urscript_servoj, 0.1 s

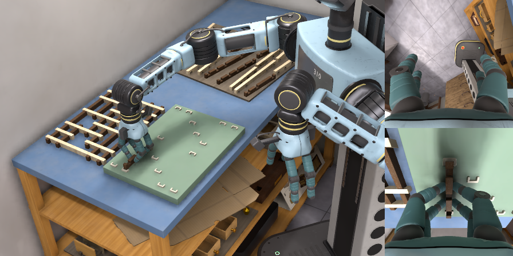R joints 84 21 -87 55 -95 87 84, 603 -160 845, 0 1 -100, -64 77 1, 6, tips 19 -10 130, 19 12 131, -19 11 131, -19 -11 131. L joints 141 79 -105 118 -64 115 -46, 342 330 1086, 0 0 -100, 0 -100 0, 112, tips 19 65 131, 19 -65 131, -19 -65 131, -19 65 131. Torso joints 623. Base. Camera 770 1152 1911, -20 -77 -60, -95 29 -6
servoj([1.4594, 0.3704, -1.5121, 0.9653, -1.6606, 1.5222, 1.4678]) # right
rq_move(241) # right
set_thumb([0.019, -0.010, 0.130]) # right
set_index([0.019, 0.012, 0.131]) # right
set_middle([-0.019, 0.011, 0.131]) # right
set_ring([-0.019, -0.011, 0.131]) # right
servoj([2.4530, 1.3738, -1.8410, 2.0668, -1.1150, 2.0051, -0.7991]) # left
rq_move(0) # left
set_thumb([0.019, 0.065, 0.131]) # left
set_index([0.019, -0.065, 0.131]) # left
set_middle([-0.019, -0.065, 0.131]) # left
set_ring([-0.019, 0.065, 0.131]) # left
set_torso([0.623])
set_base([0.000, 0.000, 0.0000])

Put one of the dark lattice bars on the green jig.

servoj([1.4520, 0.3668, -1.5144, 0.9556, -1.6631, 1.5133, 1.4624]) # right
rq_move(255) # right
set_thumb([0.019, -0.002, 0.127]) # right
set_index([0.019, -0.003, 0.124]) # right
set_middle([-0.019, -0.004, 0.124]) # right
set_ring([-0.019, 0.003, 0.124]) # right
servoj([2.4525, 1.3723, -1.8413, 2.0659, -1.1151, 2.0045, -0.7989]) # left
set_base([0.000, 0.000, 0.0002])
